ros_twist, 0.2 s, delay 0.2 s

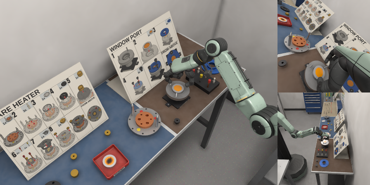R 701 94 988, 0 0 -100, 73 68 0, 38, tips 20 17 139, 20 96 140, 8 52 89, -13 48 79. Camera 90 686 1899, 55 -34 -76, -53 -85 0

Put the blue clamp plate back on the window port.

twist: {linear: {x: 0.044, y: -0.168, z: 0.011}, angular: {x: 0.00, y: 0.00, z: -0.21}}
gripper: {position: 0.036}
thumb: {thumb_x: 0.000, thumb_y: 0.000, thumb_z: 0.000}
index: {index_x: 0.000, index_y: 0.000, index_z: 0.000}
middle: {middle_x: 0.000, middle_y: 0.005, middle_z: -0.001}
ring: {ring_x: 0.000, ring_y: 0.000, ring_z: 0.007}
